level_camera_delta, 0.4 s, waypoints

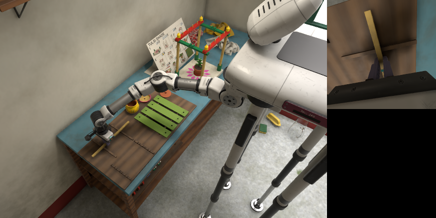R -334 1164 735, 0 100 0, -80 0 60, 11. Base. Camera 1189, -1 76 65, 100 1 0

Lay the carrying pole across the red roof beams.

R534437530500500500489 B500500500
